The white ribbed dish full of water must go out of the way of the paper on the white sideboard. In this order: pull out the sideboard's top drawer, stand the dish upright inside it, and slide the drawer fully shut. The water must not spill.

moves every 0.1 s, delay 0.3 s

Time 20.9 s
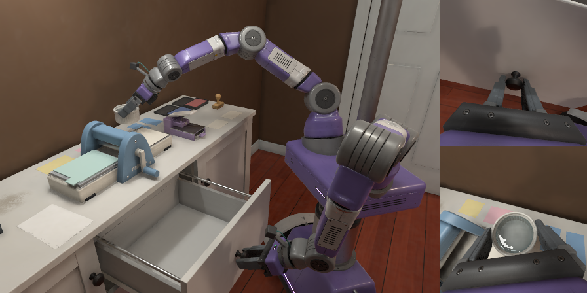C528 R416609524425566501501500600088e530548545 L514675413423550540546499589035e568572380

R546499469500496500500
R546500470500496500500
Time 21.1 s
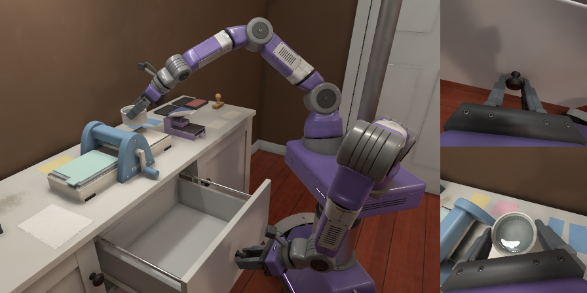C528 R426608517426567499498500600088e536541543 L514675413423550540546499589035e568572380

R546500470500496500500
R546500469500496499500
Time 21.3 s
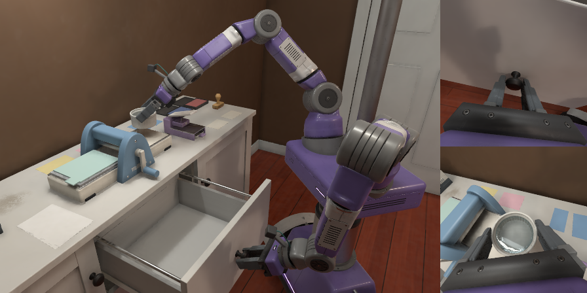C528 R436608510425566497496500600088e542536542 L514675413423550540546499589035e568572380

R543501466500496499500
R538502462501496500500
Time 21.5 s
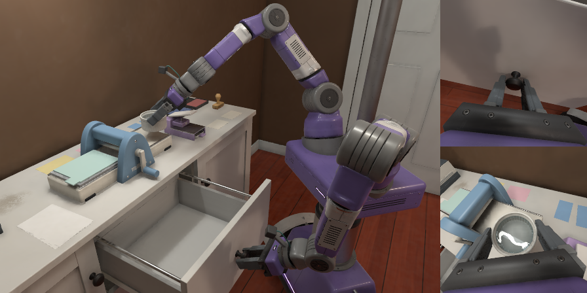C528 R446608504425566495493500600088e547532541 L514675413423550540546499589035e568572380

R532504458500495500500
R525506456500493500500
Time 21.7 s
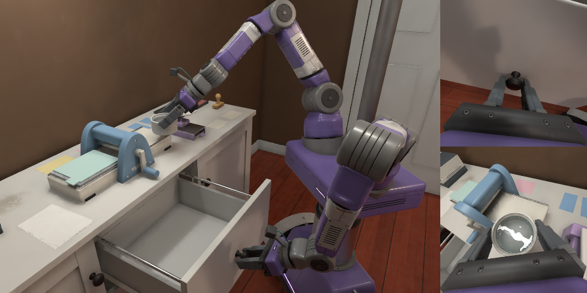C528 R456608497426567492490500599088e551529540 L514675413423550540546499589035e568572380

R518508452500491500500
R511509448500489500500
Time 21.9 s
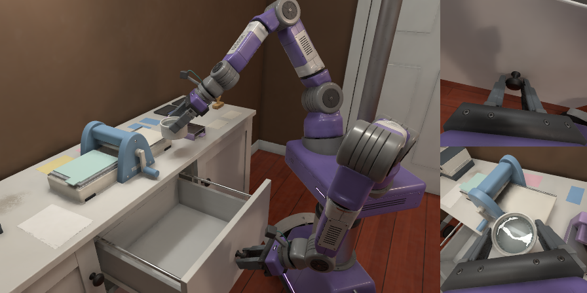C528 R464609489426567490487500599088e551529538 L514675413423550540546499589035e568572380

R504510446500488500500
R498511446500488500500
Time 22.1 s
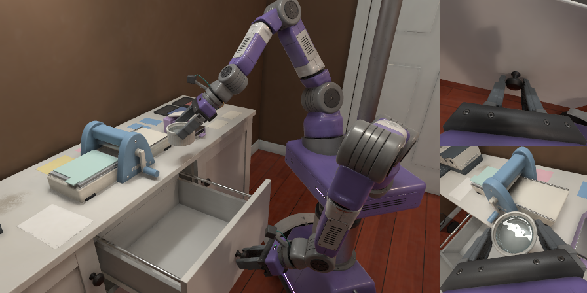C528 R468610479427567486481500598088e549529534 L514675413423550540546499589035e568572380

R496511445500488501500
R495512446500488501500
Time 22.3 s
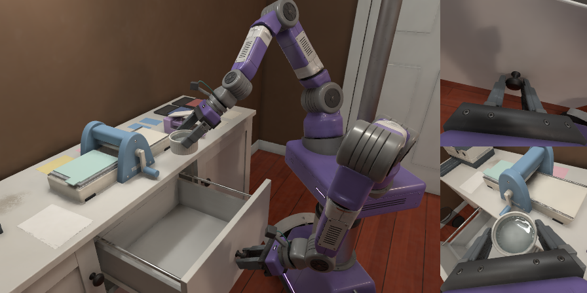C528 R470613467429567480473500596088e545532529 L514675413423550540546499589035e568572380

R494514448499488500500
R494516453499489500500
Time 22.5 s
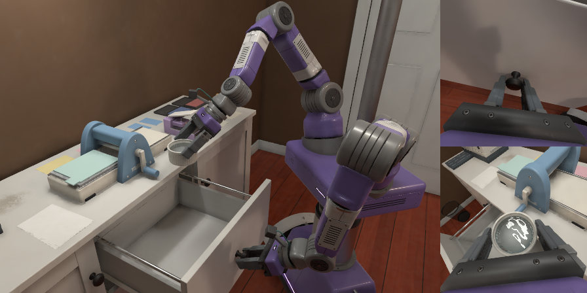C528 R469615456431567474464500593088e540535523 L514675413423550540545499589035e568572381

R496519460500490500500
R497524467500490501500
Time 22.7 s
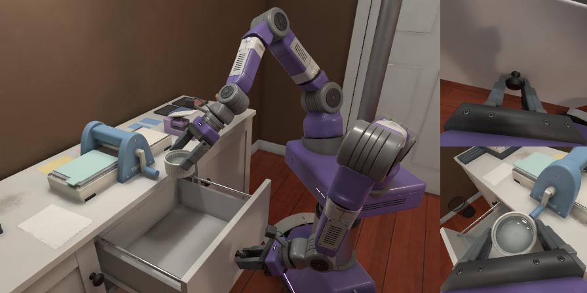C528 R468619444433567468456500590088e536540517 L514675413423550540545499589035e568572381

R498530475500491501500
R498535482500493500500
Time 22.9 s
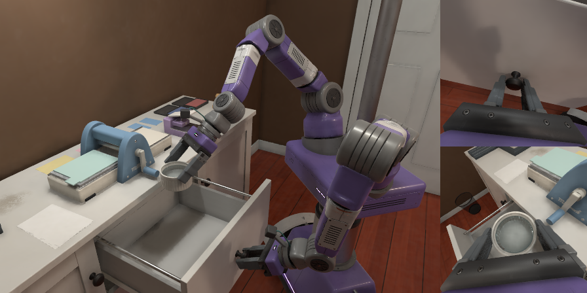C528 R467623434436567462449500586088e533545512 L514675413423550540545499589035e568572381

R499541489499494500500
R499548495499494500500
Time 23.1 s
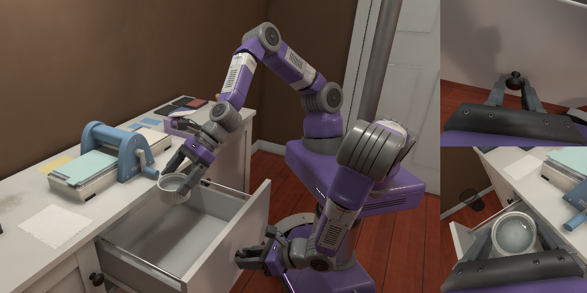C528 R466629427439567458443500582088e529550508 L514675413423550540545499589035e568572381

R499552499500493500500
R500553500500494500500
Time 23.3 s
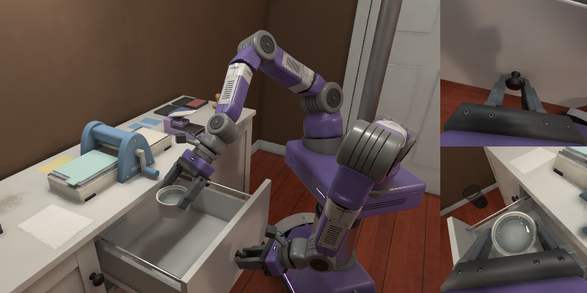C528 R466637424441567455439500579088e525556506 L514675413423550540545499589035e568572381

R501553501500496500500
R500550501500497501500
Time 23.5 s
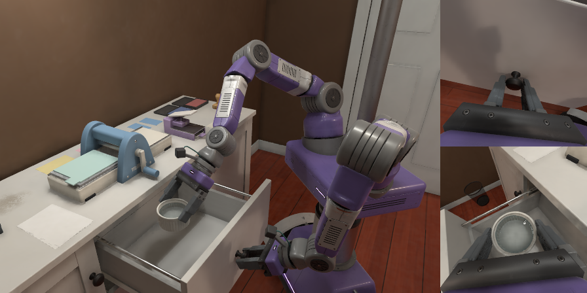C528 R466648423443567452435500576088e521565506 L514675413423550540546499589035e568572380

R500544501
R499537502
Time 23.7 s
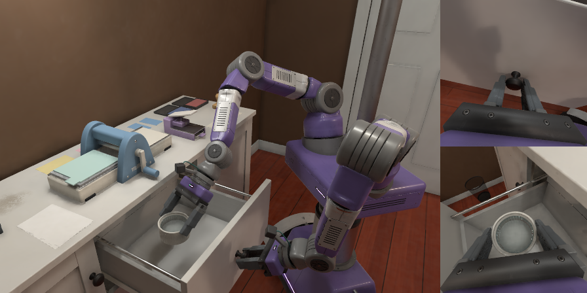C528 R466660422446567450432500574088e517575506 L514675413423550540546499589035e568572380

R499528501
R500521501
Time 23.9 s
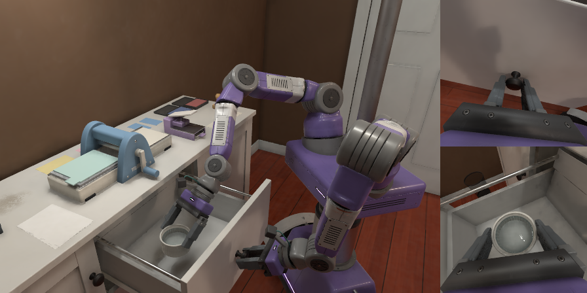C528 R466670422446567449431499572088e514584507 L514675413423550540546499589035e568572380

R501513501
R500508501
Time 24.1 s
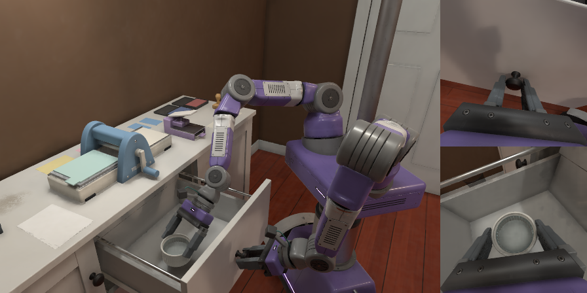C528 R466678423446567449431499572088e513590506 L514675413423550540546499589035e568572380

R500505500
R500505500
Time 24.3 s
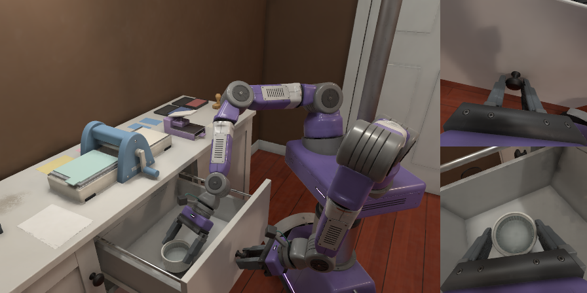C528 R466682423446567449431499572088e513593506 L514675413423550540546499589035e568572380

R500504500
R500502500
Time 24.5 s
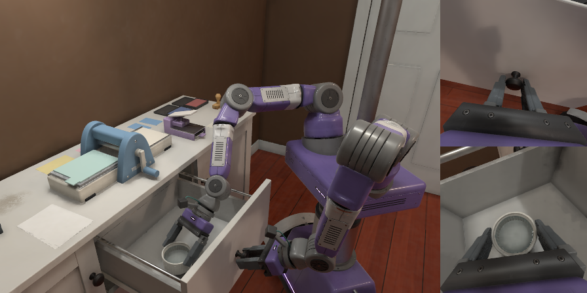C528 R466683423446567449431499572088e513594506 L514675413423550540546499589035e568572381

R500501500
R500501501500500500500
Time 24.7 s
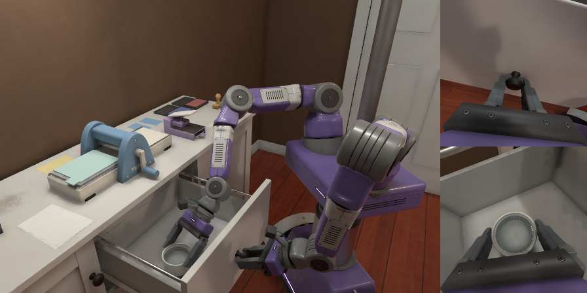C528 R466685423446567449431499572088e513595506 L514675413423550540546499589035e568572380

hold
hold
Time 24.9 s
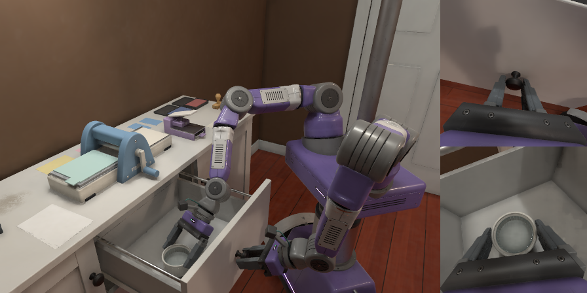C528 R466685423446567449431500572088e513596506 L514675413423550540546499589035e568572380

hold
hold
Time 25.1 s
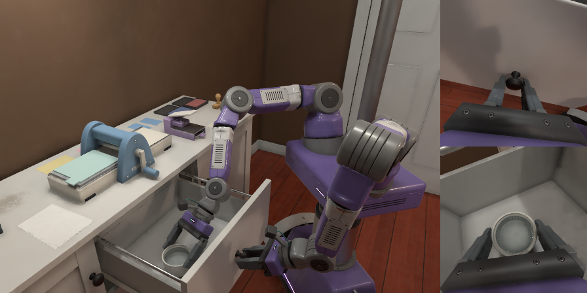C528 R466685423446567448431500572088e513596507 L514675413423550540546499589035e568572380

hold
hold
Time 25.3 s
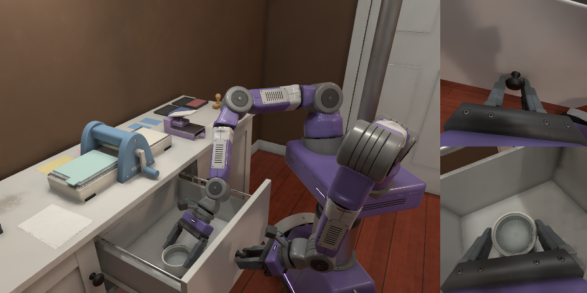C528 R466685423446567448431500572088e513596507 L514675413423550540546499589035e568572380

R500501500500500500510
hold
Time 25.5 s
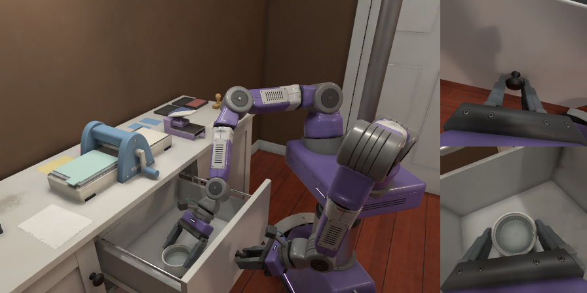C528 R466685423446567448431500572088e513596507 L514675413423550540546499589035e568572380

hold
hold
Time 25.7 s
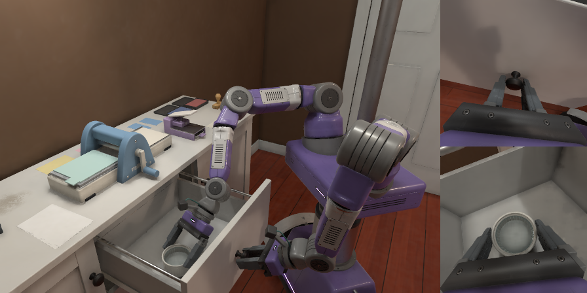C528 R466685423446567448431500572088e513596507 L514675413423550540546499589035e568572380

hold
R500494499
